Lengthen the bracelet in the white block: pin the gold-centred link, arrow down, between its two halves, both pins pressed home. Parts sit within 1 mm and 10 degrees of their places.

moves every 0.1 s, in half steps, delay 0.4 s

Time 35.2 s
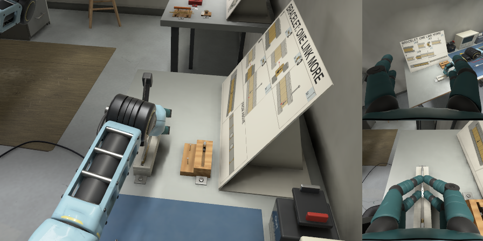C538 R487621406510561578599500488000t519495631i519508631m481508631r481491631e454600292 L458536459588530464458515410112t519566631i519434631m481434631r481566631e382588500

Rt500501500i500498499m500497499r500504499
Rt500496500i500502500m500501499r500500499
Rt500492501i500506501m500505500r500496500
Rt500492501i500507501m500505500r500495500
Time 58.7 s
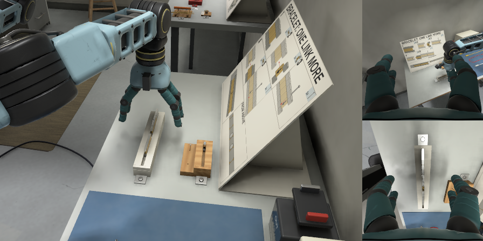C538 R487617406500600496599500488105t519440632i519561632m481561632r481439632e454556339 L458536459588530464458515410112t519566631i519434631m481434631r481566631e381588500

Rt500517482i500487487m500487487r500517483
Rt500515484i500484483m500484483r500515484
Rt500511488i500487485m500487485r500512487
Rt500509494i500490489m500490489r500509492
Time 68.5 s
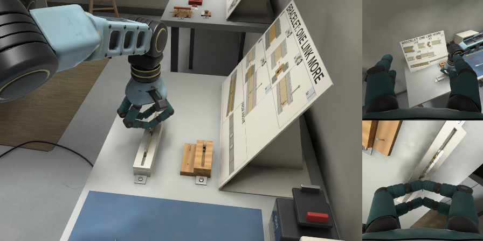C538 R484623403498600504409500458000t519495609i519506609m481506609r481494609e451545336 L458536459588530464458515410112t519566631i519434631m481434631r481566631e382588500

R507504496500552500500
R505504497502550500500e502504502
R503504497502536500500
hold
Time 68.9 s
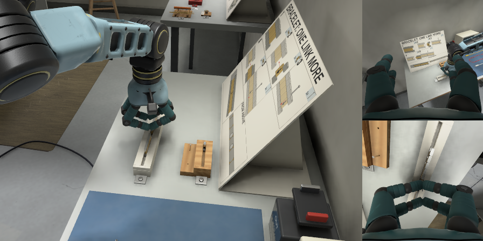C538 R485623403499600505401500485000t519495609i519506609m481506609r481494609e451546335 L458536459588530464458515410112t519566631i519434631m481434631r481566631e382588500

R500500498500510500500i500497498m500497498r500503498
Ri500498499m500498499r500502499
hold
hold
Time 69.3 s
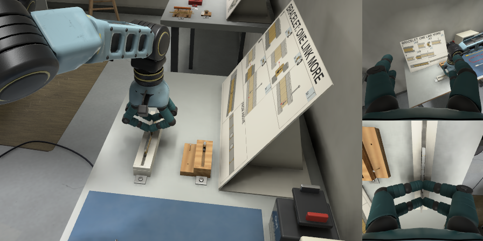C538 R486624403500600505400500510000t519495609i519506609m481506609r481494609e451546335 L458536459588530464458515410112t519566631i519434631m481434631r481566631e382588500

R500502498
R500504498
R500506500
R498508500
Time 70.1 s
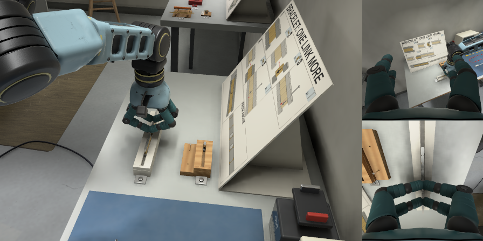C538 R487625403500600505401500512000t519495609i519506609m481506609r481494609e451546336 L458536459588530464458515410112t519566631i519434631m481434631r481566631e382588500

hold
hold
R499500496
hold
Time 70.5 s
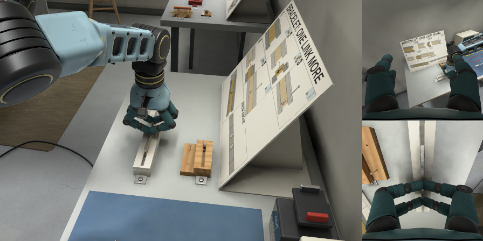C538 R486626403500600505401500512000t519495609i519506609m481506609r481494609e451547336 L458536459588530464458515410112t519566631i519434631m481434631r481566631e382588500

hold
hold
Rt500501499i500498499r500502499
Rt500501500i500499500m500499500r500501500
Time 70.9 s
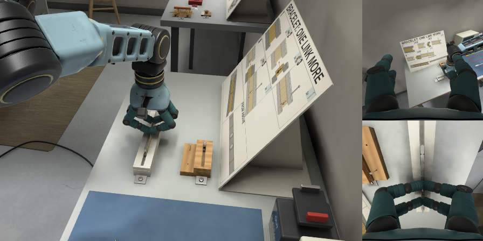C538 R486626403500600505401500512000t519495609i519506609m481506609r481494609e451547336 L458536459588530464458515410112t519566631i519434631m481434631r481566631e382588500

Rt500499500i500501500m500501500r500499500
R497500497t500496500i500504500m500503500r500497500
Rt500494500i500506500m500505500r500495500
Rt500491500i500509500m500507499r500494499
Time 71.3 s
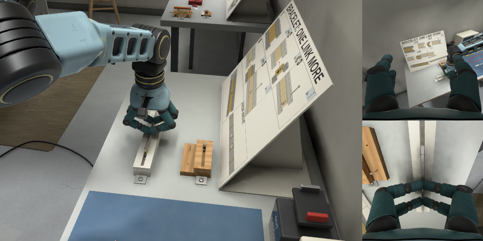C538 R487626403500600505401500512000t519495609i519506609m481506609r481494609e451547336 L458536459588530464458515410112t519566631i519434631m481434631r481566631e382588500

Rt500494500i500506500
hold
Ri500501500r500498500
hold
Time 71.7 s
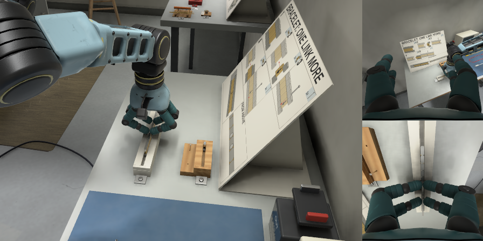C538 R486626403500600505401500512002t519491609i519510609m481510610r481490609e451547336 L458536459588530464458515410112t519566631i519434631m481434631r481566631e382588500

hold
R500494498
R500486498
R500472498
R498458498
R498448498
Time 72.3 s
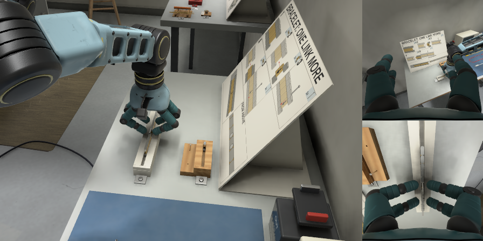C538 R486626403500600505401500512012t519486609i519514609m481514609r481486609e451547336 L458536459588530464458515410112t519566631i519434631m481434631r481566631e382588500

R497446497
R498458498
hold
R498488498
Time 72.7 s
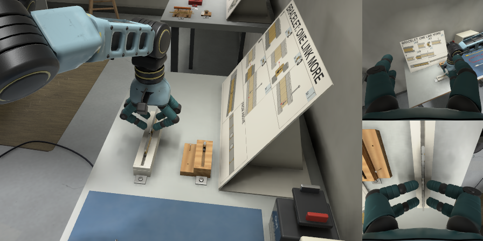C538 R487622403500600505401500512012t519486609i519514609m481514609r481486609e451546336 L458536459588530464458515410112t519566631i519434631m481434631r481566631e382588500

hold
hold
hold
Rt500500501i500500501m500500501
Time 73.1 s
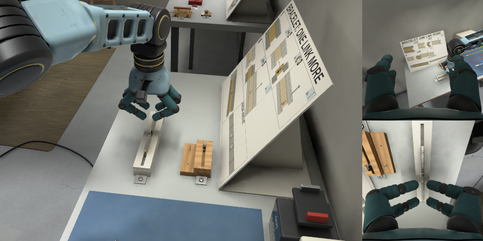C538 R487616403500600505401500512012t519486609i519514609m481514609r481486609e450543335 L458536459588530464458515410112t519566631i519434631m481434631r481566631e382588500

Rt500494508i500505508m500505508r500494508
Rt500479519i500521519m500521519r500479519
Rt500461521i500540522m500540522r500460522
Rt500455514i500542516m500542516r500458516
Rt500468505i500536506m500535506r500464506
Rm500520500
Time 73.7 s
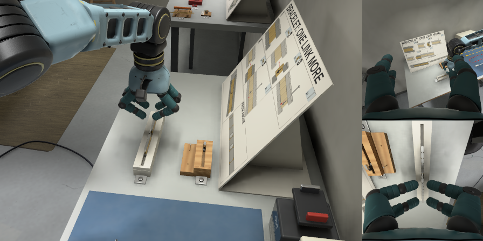C538 R486616403500600505401500512014t519485611i519515610m481515610r481485610e450543335 L458536459588530464458515410112t519566631i519434631m481434631r481566631e382588500

Rt500495499
Ri500503499r500497499
R499498496500498500500t500505500i500495500m500494500r500506500
R501496496496484499500t500512500i500488500m500488500r500512500
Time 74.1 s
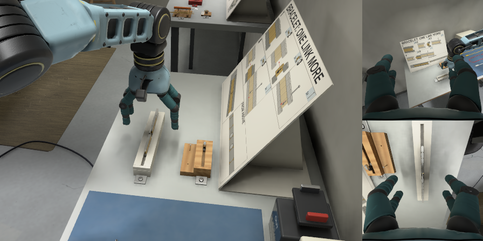C538 R486616403500600505401500512101t519439632i519556633m481556632r481443632e450543335 L458536459588530464458515410112t519566631i519434631m481434631r481566631e382588500

R503494493492470500500r500512500
R505492493490458500500t500510499i500490499m500490499r500511499
R505492493488452501500t500510499i500490499m500490499r500510499
R505492493487450499500t500511500i500490500m500489500r500511500
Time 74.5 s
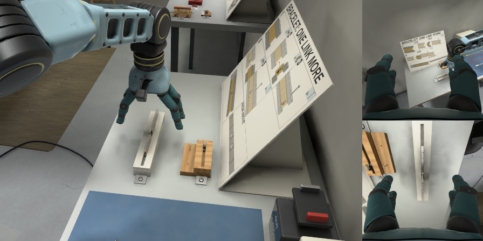C538 R486616403500600505401500512112t519435631i519565632m481565631r481435631e450543335 L458536459588530464458515410112t519566631i519434631m481434631r481566631e382588500

R505492495487450497500t500512500i500489500m500488500r500512500
R503492495487450497500t500513500i500488500m500488500r500512500
R503492495487450495500t500512500i500489500m500488500r500512500
R503492495487450495500t500512500i500489500m500488500r500512500
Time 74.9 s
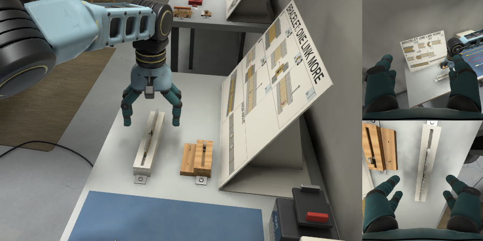C538 R487615402499600500400500494086t519450631i519552631m481551631r481449631e450545337 L458536459588530464458515410112t519566631i519434631m481434631r481566631e382588500

R505492497488450492500t500512500i500488500m500488500r500512500
R503492497488448492500t500512500i500488500m500488500r500512500
R503492497488448492500t500512500i500488500m500488500r500512500
R502492498490450492500t500511500i500487500m500488500r500512500
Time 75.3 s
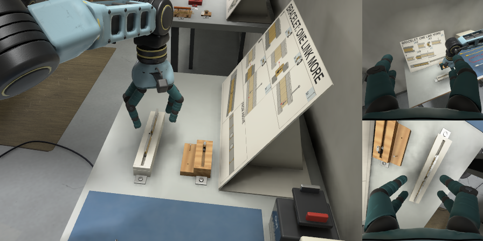C538 R488614402502600493406499467058t519465631i519539631m481538631r481462631e450546339 L458536459588530464458515410112t519566631i519434631m481434631r481566631e382588500

R500494498490450490500t500505500i500487500m500489500r500511500
R500494498490450490500t500504500i500494500m500494500r500505500
R500494500491450488500i500498499m500498499
R500494500491450488500t500506499i500494498m500494498r500506498
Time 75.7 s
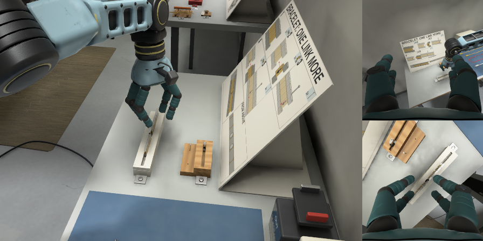C538 R489613401508599488418500443031t519479631i519527632m481525631r481475631e449546341 L458536459588530464458515410112t519566631i519434631m481434631r481566631e382588500

R500494500493450487500t500501500i500497500m500498500r500502500
R500494498493450487500i500498500e491480490
R498494498493450487500m500501501
R498496498495450487500
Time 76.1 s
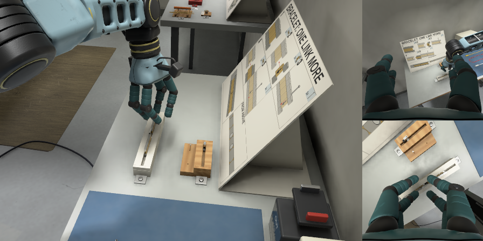C538 R490612401517598486436500423015t519485631i519517631m481516631r481484631e448545341 L458536459588530464458515410112t519566631i519434631m481434631r481566631e382588500

R496496499495450487500t500499500
R496496499497450486500
R496496499497448486500
R496496499499448486500
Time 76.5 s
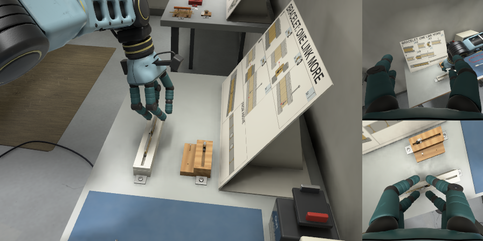C538 R490611402527596488459500409011t519487631i519514631m481514631r481486631e447542339 L458536459588530464458515410112t519566631i519434631m481434631r481566631e381588500

R496498499499448486500
R496498499501450487500
R494498499501450487500
R494498499503450487500
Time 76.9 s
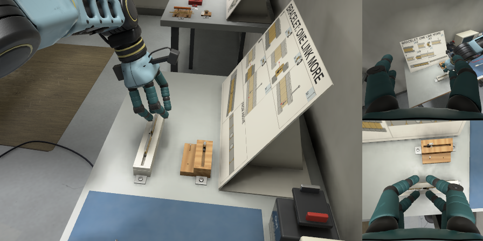C538 R490611402536593494485500401012t519486631i519514631m481514631r481486631e447539335 L458536459588530464458515410112t519566631i519434631m481434631r481566631e381588500

R493498497504450489500
R495498497504448489500
R493498497504448489500e506498455
R493500497506448488500
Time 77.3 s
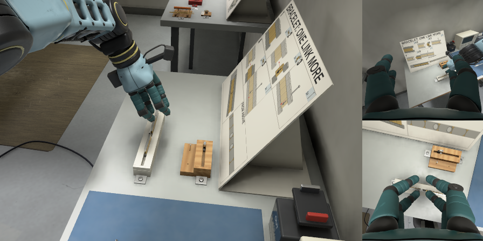C538 R490611403543590505512500401012t519486631i519514631m481514631r481486631e447537329 L458536459588530463458515410112t519566631i519434631m481434631r481566631e381588500

R493500497506450490500
R493500495508450490500
R495500495508450490500
R495498495510450490500
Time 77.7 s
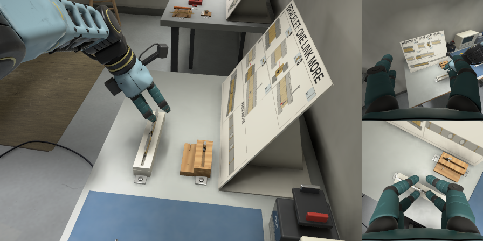C538 R490610403545587519539499408012t519486631i519514631m481514631r481486631e448536322 L458536459588530463458515410112t519566631i519434631m481434631r481566631e381588500

R495498495512448489500
R493500495512450491500
R494500493514450491500
R494502493516452490500e511538442
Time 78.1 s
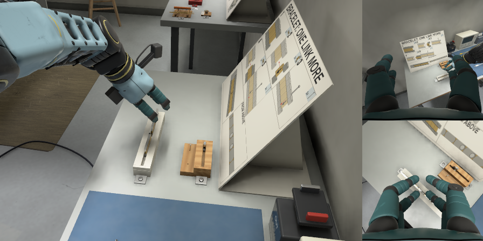C538 R489610403543584534562500422012t519486631i519514631m481514631r481486631e449537314 L458536459588530463458515410112t519566631i519434631m481434631r481566631e382588500

R494502491518452490500e511544440
R494502491522452489500e511552440
R496502491524454490500e514568437
R495504489528456489500
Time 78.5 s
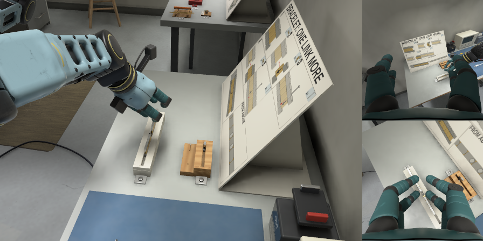C538 R488610403536579550581500441012t519486631i519514631m481514631r481486631e451541305 L458536459588530463458515410112t519566631i519434631m481434631r481566631e382588500

R495508489531458491500
R497512486537464492500
R497516486541472491500
R499518486547482491500
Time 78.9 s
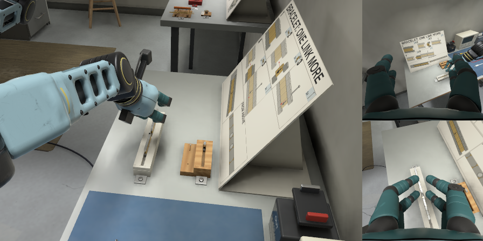C538 R487611403525571565593500464012t519486631i519514631m481514631r481486631e453549296 L458536459588530463458515410112t519566631i519434631m481434631r481566631e382588500

R499522486551490490500
R497524486554496492500
R499524486550500493500
R499518488538502495500
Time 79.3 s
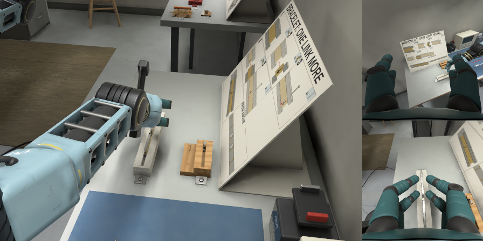C538 R486612402513557581599501483012t519486631i519514631m481514631r481486631e455564286 L458536459588530463458515410112t519566631i519434631m481434631r481566631e382588500

hold
R499504494
hold
R498500498502500500500
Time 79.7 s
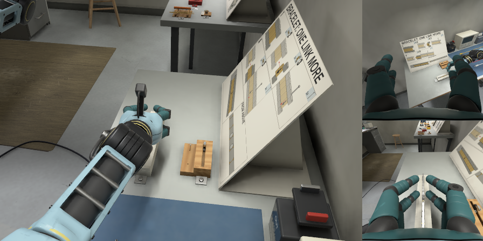C538 R486615400511534593599500488012t519486631i519514631m481514631r481486631e451586279 L458536459588530463458515410112t519566631i519434631m481434631r481566631e382588500

hold
hold
R498502498
R498504500
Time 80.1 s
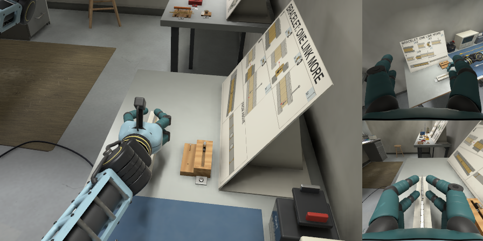C538 R486616399512525596599500487012t519486631i519514631m481514631r481486631e448595277 L458536459588530464458515410112t519566631i519434631m481434631r481566631e382588500

R498508500
R498508500
R498510498
R498508498
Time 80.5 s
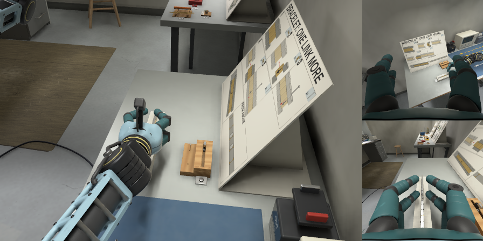C538 R486616399512524596599500487012t519486631i519514631m481514631r481486631e448595277 L458536459588530464458515410112t519566631i519434631m481434631r481566631e382588500

R498508498
R498508498
hold
R498504498
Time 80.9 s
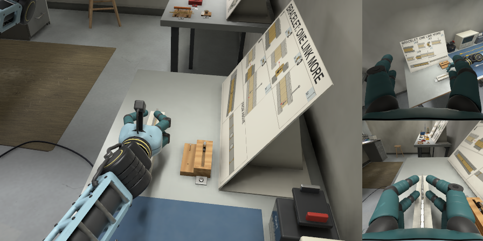C538 R486618400512524596599500487012t519486631i519514631m481514631r481486631e448596277 L458536459588530464458515410112t519566631i519434631m481434631r481566631e382588500

hold
hold
hold
Rt500505500i500495500m500495500r500505500
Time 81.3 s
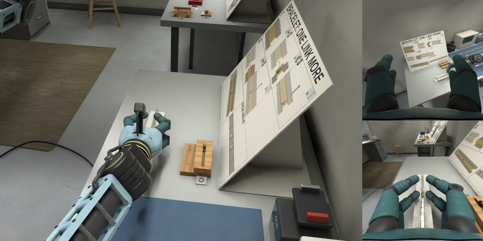C538 R486619400512524596599500487012t519486631i519514631m481514631r481486631e447597277 L458536459588530464458515410112t519566631i519434631m481434631r481566631e382588500

hold
Rt500505500m500495500r500505500
Rt500505500i500495500m500495500r500505500
Rt500505500i500495500m500495500r500505500
Ri500495500m500495500r500505500
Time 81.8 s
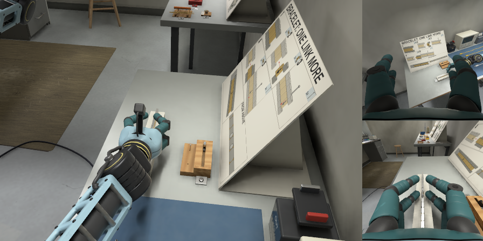C538 R486619400512524596599500487008t519488631i519512631m481512631r481488631e447598278 L458536459588530464458515410112t519566631i519434631m481434631r481566631e382588500

Rt500501499i500498499m500497499r500503499
hold
hold
Ri500499499
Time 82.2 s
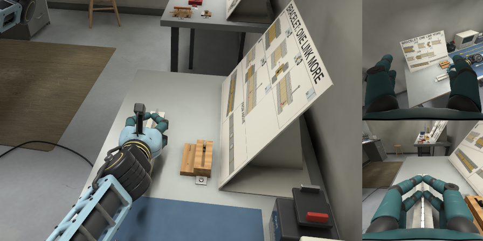C538 R486619400512524596599500487000t519494631i519508631m481508632r481492632e447598278 L458536459588530464458515410112t519566631i519434631m481434631r481566631e382588500

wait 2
R498496498
R498492498
R498486498
R498480498
R498474498
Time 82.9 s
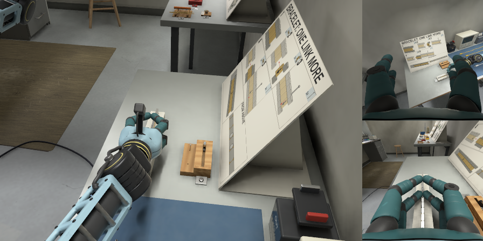C538 R486619400512524596599500487000t519493631i519507631m481508632r481492632e447598278 L458536459588530464458515410112t519566631i519434631m481434631r481566631e382588500

R500468498498498500500
R502468500488492501500
R506470499474486502500
R510474498464480502500
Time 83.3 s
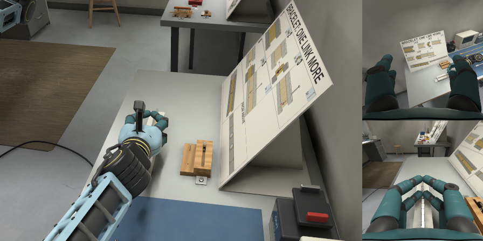C538 R486617400512524596599500487000t519493631i519507631m481508632r481492632e448596277 L458536459588530464458515410112t519566631i519434631m481434631r481566631e382588500

R513476495457478502500e532428532
R515482494457476500500e532438542
R515486493457476500500e532440548
R517492492456474498500
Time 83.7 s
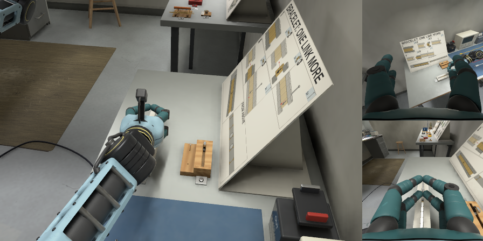C538 R486613400508531595600500492000t519493631i519507631m481507632r481492632e450591278 L458536459588530464458515410112t519566631i519434631m481434631r481566631e382588500

R516496490456472496500
R518496490458472495500
R518498488459470493500
R519500485461470492500
